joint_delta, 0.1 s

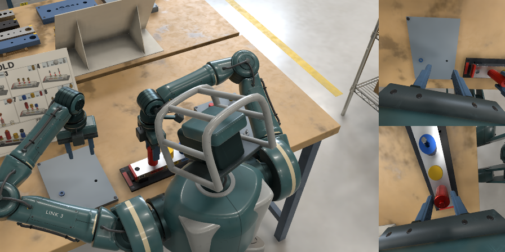R joints 122 10 -96 105 -60 83 3, 324 35 95, 0 0 -100, -100 3 0, 42. L joints 123 57 -94 112 116 -104 47, 378 242 145, 1 0 -100, -19 -98 0, 50. Torso joints 255. Base. Camera -505 400 1138, 60 -36 -72, -48 -87 3

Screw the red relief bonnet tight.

R455503543501465538245500 B500500500
